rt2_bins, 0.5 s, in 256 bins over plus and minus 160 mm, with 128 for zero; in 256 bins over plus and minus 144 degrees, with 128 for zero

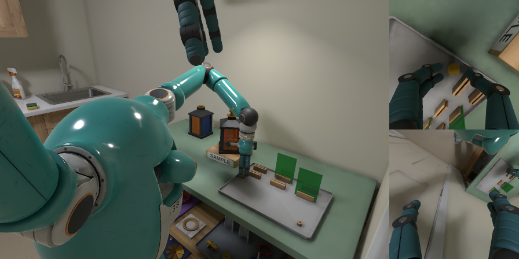R 237 -177 550, 25 0 -97, 0 100 0, 126, tips 0 -75 146, 12 74 147, -12 74 147. L 345 345 46, 0 0 -100, 5 100 0, 41, tips 0 30 146, 12 -29 147, -12 -28 147. Base. Camera 275 -481 561, -15 91 -38, 99 16 0

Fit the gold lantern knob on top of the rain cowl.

0 128 128 128 128 128 128 0 128 128 128 128 128 128 128 128 128 128 128 118 128 128 128 215 128 121 128 128 134 128 128 136 128 128 128 128
